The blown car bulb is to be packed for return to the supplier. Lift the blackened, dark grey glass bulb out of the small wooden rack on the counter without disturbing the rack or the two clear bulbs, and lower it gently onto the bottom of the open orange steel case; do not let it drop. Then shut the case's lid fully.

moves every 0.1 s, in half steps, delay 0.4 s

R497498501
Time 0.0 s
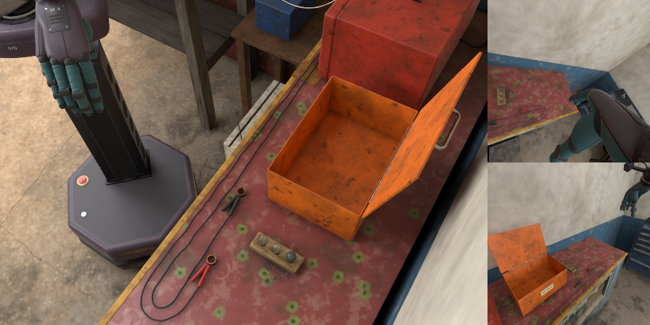C558 R431648382500600500519500402096t515488623i521606624m504606625r487607622l472604602e366563468

hold
Ri501500500r500489501l500498501
Ri502500500m501500500r500458494l502476507
Rm502500500r502437467l506446496
Rm502500500r503451448l507440467
Ri501500500l505464455
Rl501491466
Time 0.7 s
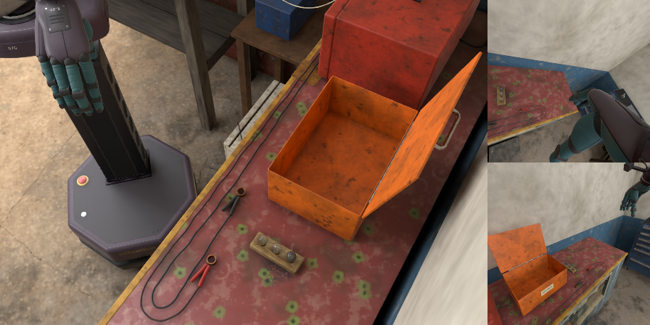C558 R431648382500600500519500402096t515488623i522605624m504606625r487598623l472602604e366563468

Rl500501485
Rt500501500i500499500m500499500r500501495
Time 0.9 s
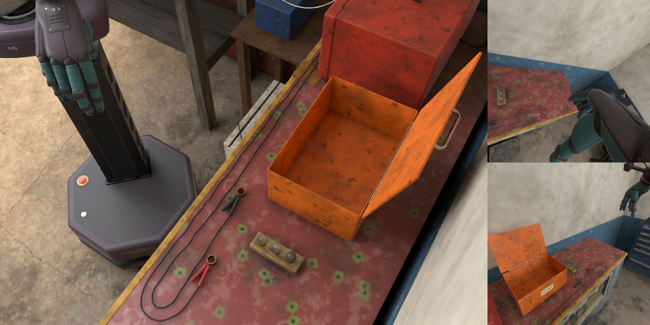C558 R431648382500600500519500402096t515488623i523605624m505606625r489548601l476560604e366563468

R497502501500502496500t500512501i500485501m500488500
R498504499500506491500i500485501
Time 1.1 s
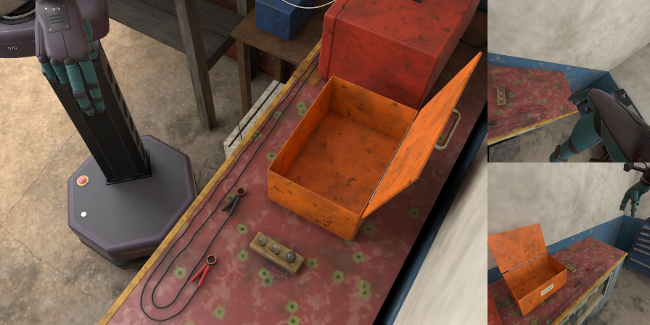C558 R431648382500600500519500402096t515488623i523605624m506606625r490539574l479538575e366563468

R501508498500512482500t500514501i500488500m500488500
R506512496501520476500t500512500i500489500m500488500
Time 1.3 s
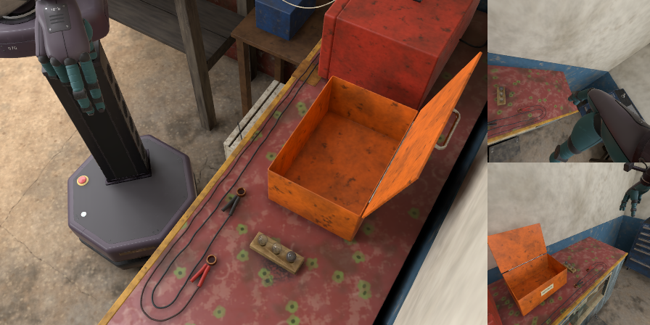C558 R431648382500600500519500402096t515488623i524605624m506606625r490539570l479538561e366563468

R528530489501522471500t500513500i500488500m500488500
R556554479499524470500t500513500i500489500m500488500
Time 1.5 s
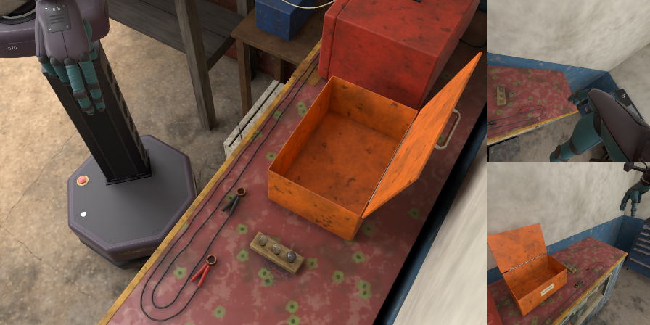C558 R432648382501600500519500402087t515495624i524595626m506599625r490540566l479539560e366563468

R582578470500520473500t500505500i500495500m500493500
R599592463500516478500t500503500i500497500m500495500
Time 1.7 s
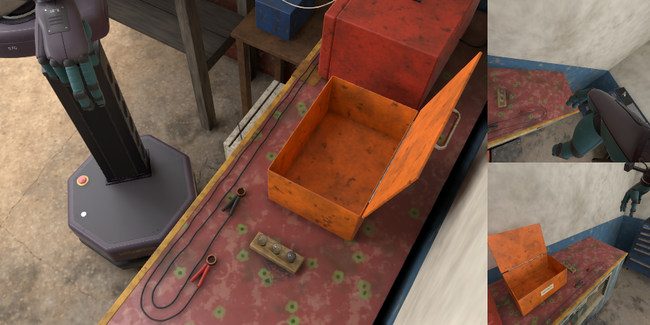C558 R432648382504600500517499401076t515501624i524590625m506594625r490540566l479539560e366563468

R607598462500512482500t500502500m500496500
R609600461501510485500t500499500m500499500
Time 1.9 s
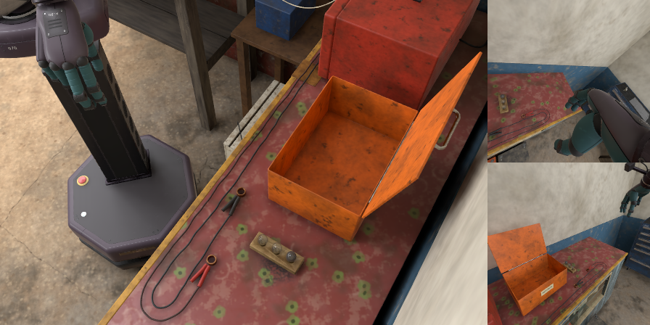C558 R434651381513599500509499400056t515511624i524580625m506584625r490540566l479539560e369563466

R609600461500510487500t500508499i500495499m500496499r500500499l500501498
R609598461499508488500t500501500i500499500m500499500r500501500l500501499
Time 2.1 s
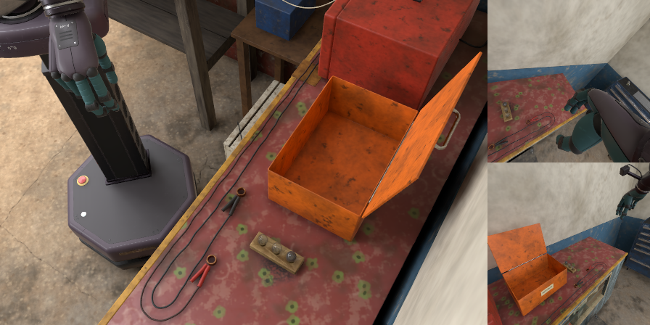C558 R439655379518598499504498400048t515515625i524577625m506579625r490540566l479539560e372564464

R607598460498508490500t500508499i500497500m500495499r500500499l500500499
R609596461497506492500t500499500i500502500m500501500r500500501l500500501
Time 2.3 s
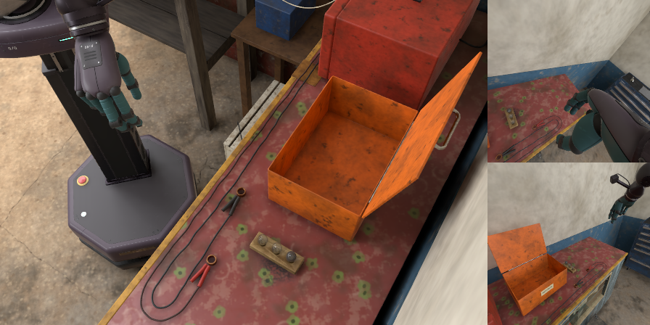C558 R450665375524597498500498400045t515516625i524576625m506576625r490540566l479539560e386566454

R609596461499506493500t500498500i500502500
R607596460499506493500
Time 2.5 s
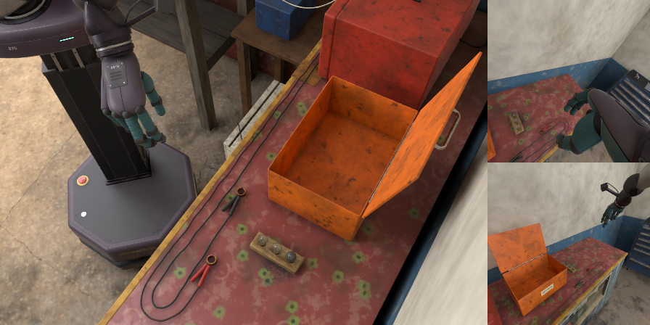C558 R459673372528596498497499400040t515519624i524573625m506575625r490540566l478539559e397570449

R605596461499506493500
R605594461497506492500
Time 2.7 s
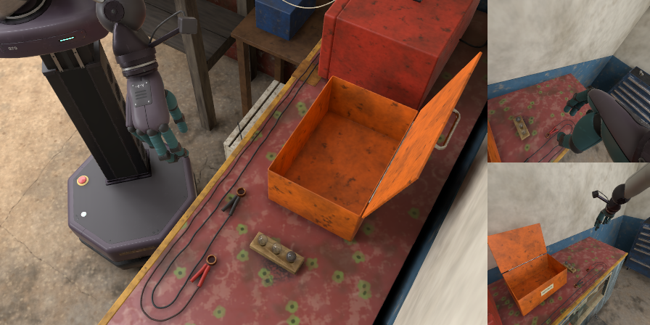C558 R468681368530595498495499400036t515521624i524573625m506573625r490540565l478539559e407576445

R604592463498504490500
R603590464498504490500
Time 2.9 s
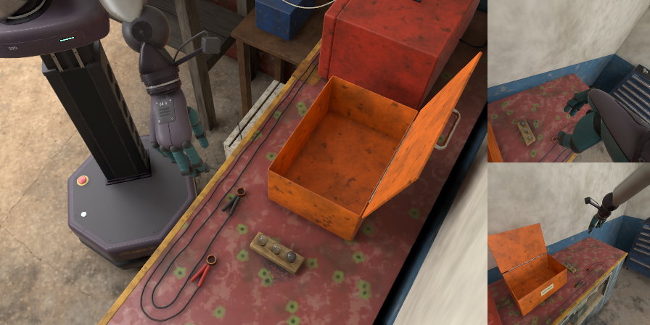C558 R475686366531595497494499400039t515520624i524574625m506575625r490540566l478539560e412579444

R598588464499504493500
R594584464499506493500
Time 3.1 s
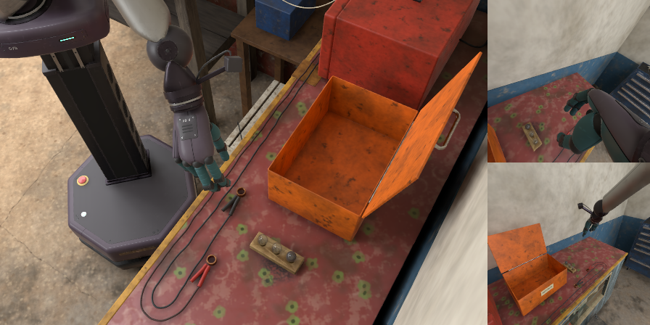C558 R483694363533594497492500400042t515518624i524575625m506575625r490540566l478539560e421587440

R581572469499506493500
R565558477499506493500
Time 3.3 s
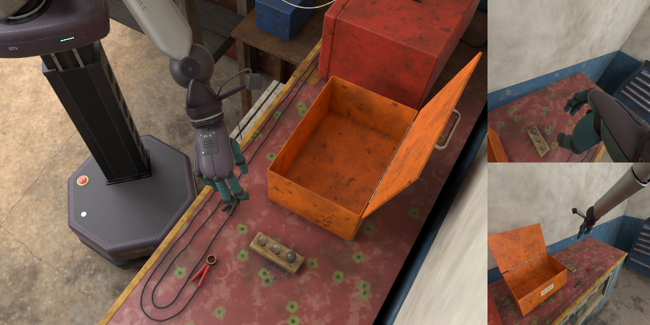C558 R492702360535594496491499400042t515518624i524575625m506575625r490540567l478539560e428595438

R543536486499504493500
R521518493
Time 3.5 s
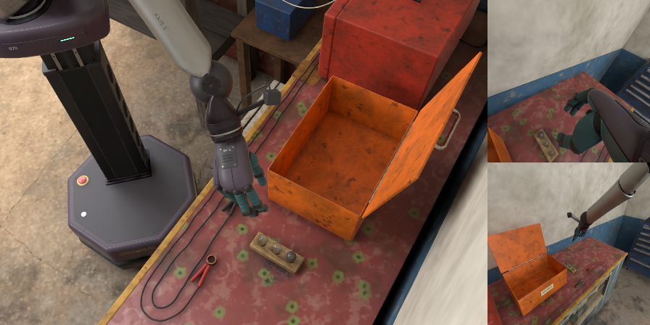C558 R502711356537593496489500401042t515518624i524575625m506575625r490540567l478539560e436608433

hold
hold
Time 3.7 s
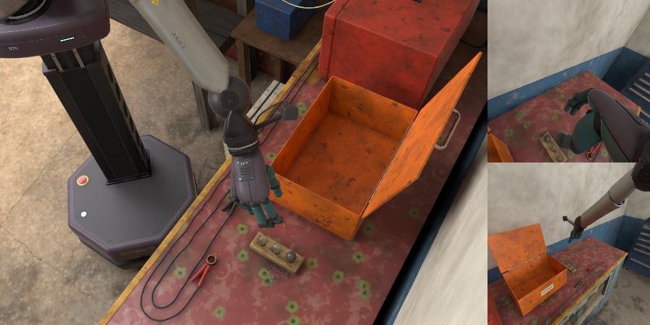C558 R507716354538592496488500401042t515518624i524575625m506575625r490540567l478539560e437613431

hold
hold
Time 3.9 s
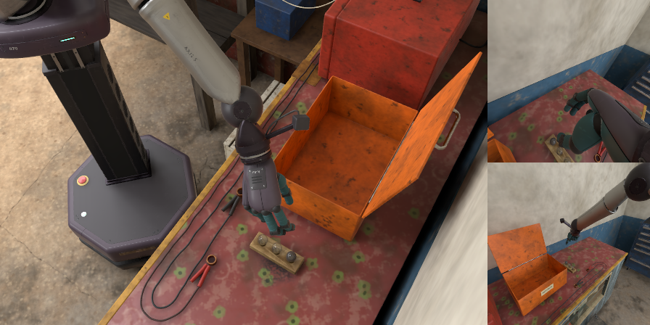C558 R512719352539592495487500401042t515518624i524575625m506575625r490540567l478539560e440619430

R497498501
R496496503
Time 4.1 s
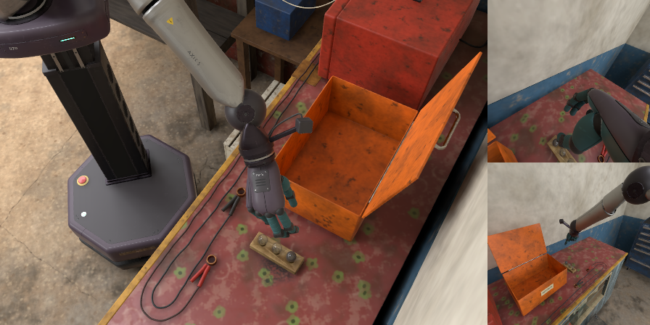C558 R513720352540591495486500401042t515518624i524575625m506575625r490540567l478539560e440620429

R495496502
hold
R496496503
hold
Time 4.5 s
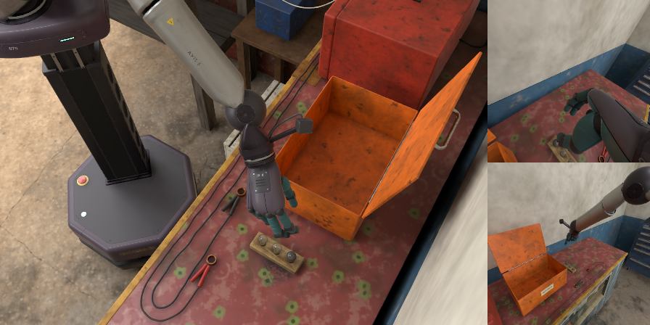C558 R513720352541591495486500401042t515518624i524575625m506575625r490540567l478539560e440620429

hold
hold
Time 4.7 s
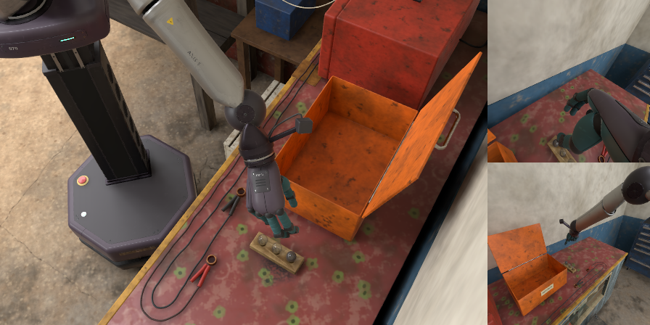C558 R513720352541591495486500401042t515518624i524575625m506575625r490540567l478539560e440620429

R496506503e498510495
R496518503e498522495
R497534501e500540496
R497548501e501554498
R497562501e503566499
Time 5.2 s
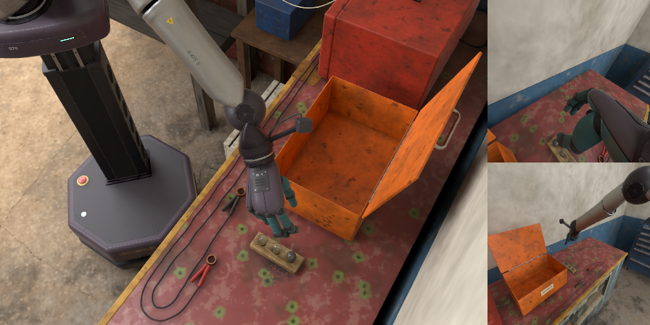C558 R513720352541591495486500401042t515518624i524575625m506575625r490540567l478539560e440620429

R496568503e504572500
R496568503e504572500
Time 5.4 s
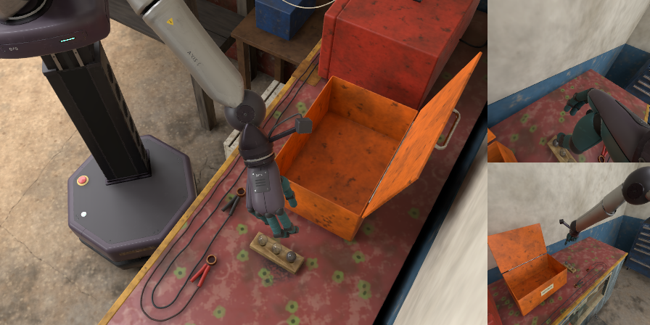C558 R513721352540591495486500401042t515518624i524575625m506575625r490540567l478539560e440621429

R497562501e503568499
R497558501e501564498
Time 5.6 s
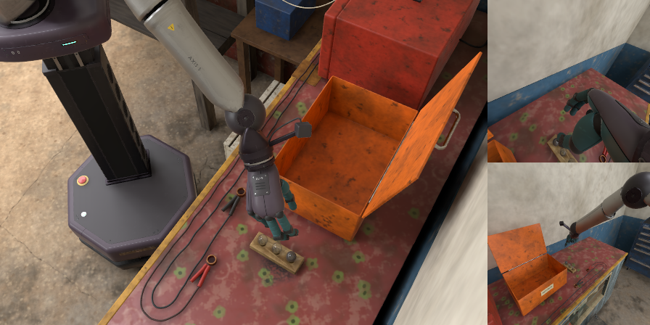C558 R513725352540591495486500401042t515518624i524575625m506575625r490540567l478539560e440624429

R497556501e501562498
R496556503e501562498
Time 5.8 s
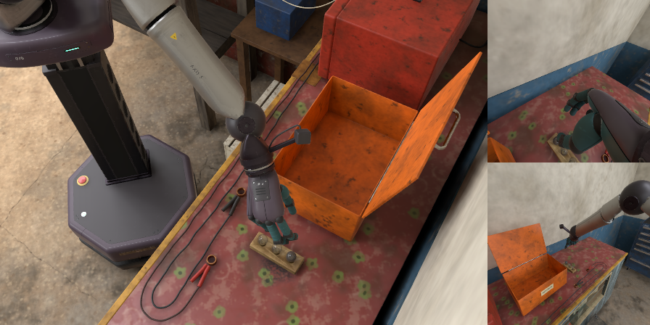C558 R513730352540591495486500401042t515518624i524575625m506575625r490540567l478539560e440630429

R496558503e501562498
R498556504e501562498
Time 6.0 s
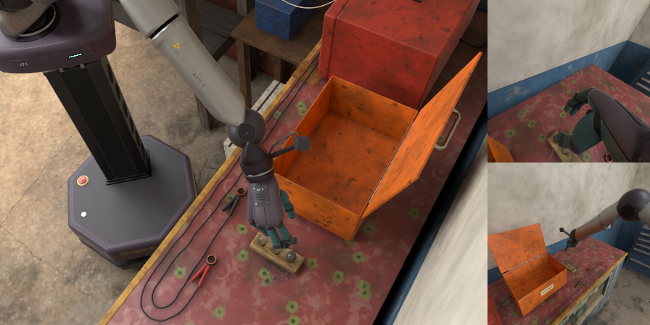C558 R513736352540591495486500401042t515518624i524575625m506575625r490540567l478539560e440635429

R499554502e501560498
R497550501e501558498
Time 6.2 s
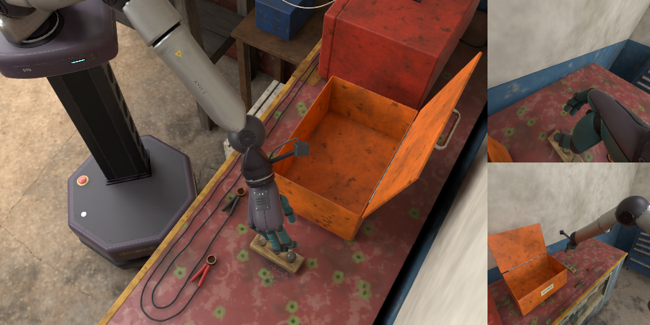C558 R513740352541591495486500401042t515518624i524575625m506575625r490540567l478539560e440640429

R497550501e499558497
R497548501e498556499
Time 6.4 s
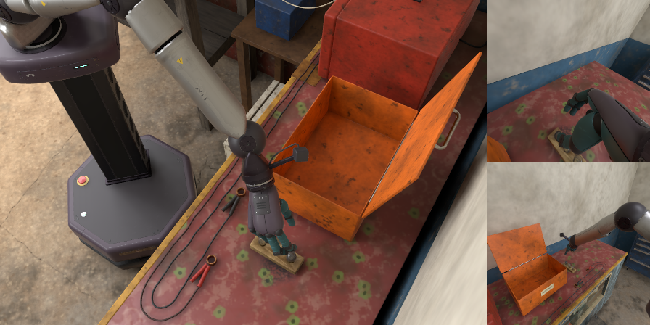C558 R513745352541591495486500401042t515518624i524575625m506575625r490540567l478539560e440644429

R496540503e496550498
R497526501e496536498
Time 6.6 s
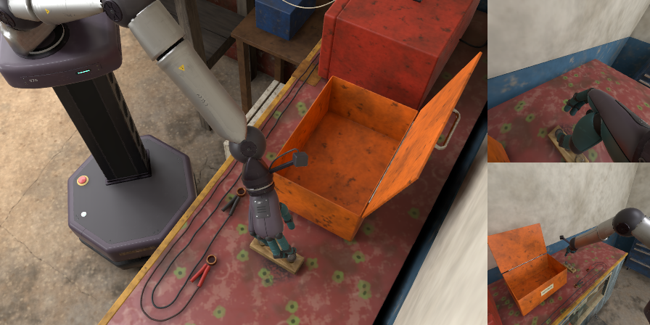C558 R513750352541591495486500401042t515518624i524575625m506575625r490540567l478539560e440649429

Re498520499
hold
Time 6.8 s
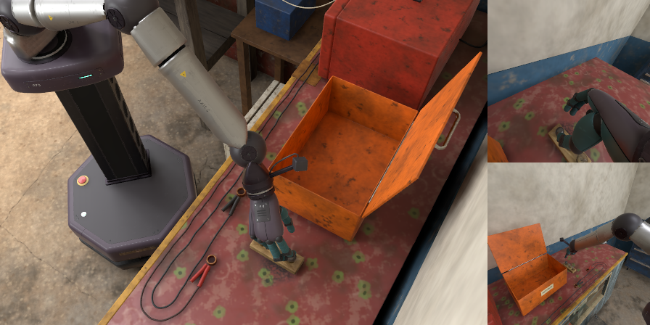C558 R513755352541591495486500401042t515518624i524575625m506575625r490540567l478539560e440655429

hold
hold
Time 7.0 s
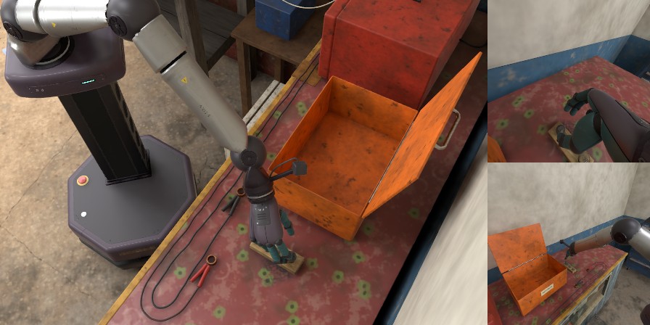C558 R513758352540591495486500401042t515518624i524575625m506575625r490540567l478539560e440657429

hold
hold
